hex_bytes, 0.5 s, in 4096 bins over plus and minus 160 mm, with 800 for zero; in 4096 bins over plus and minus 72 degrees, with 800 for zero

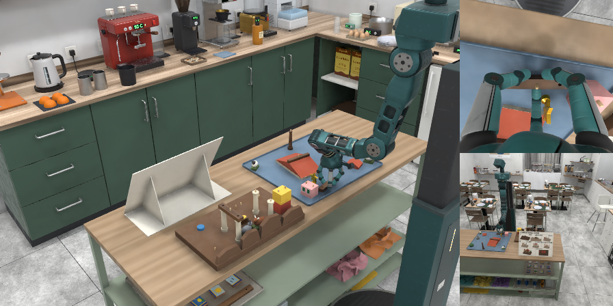R 386 1087 1640, 0 100 0, -95 0 -31, 28, tips 0 -20 151, 17 10 151, -23 13 153. Base. Camera 1111, -2 49 87, 100 4 0

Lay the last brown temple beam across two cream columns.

73B9404447E57C5728E99800800800800800800800800800800800800
